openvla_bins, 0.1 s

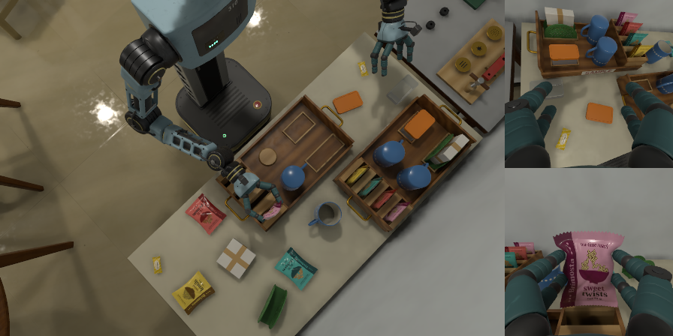R 54 126 1055, 70 71 -11, -72 69 -10, 60, tips 19 -38 131, 19 38 131, -19 39 131, -19 -38 131. L 435 -325 1074, 23 77 59, -83 47 -30, 94, tips 19 55 131, 19 -55 131, -19 -55 131, -19 55 131. Base. Camera 2021, -1 -15 -99

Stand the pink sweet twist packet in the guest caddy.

128 129 137 130 126 128 132 128 128 128 128 128 128 128 128 128 128 128 128 128 128 128 128 128 128 216 128 128 128 128 128 128 128 128 128 128 128 128 128 128 128
